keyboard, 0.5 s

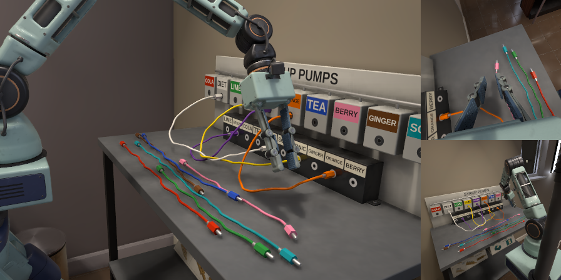R 155 233 698, 22 87 -45, -90 0 -43, 27. Base. Camera 1221, 1 27 96, 100 -2 0

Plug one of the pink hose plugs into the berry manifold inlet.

> d8 f45 s42 e14
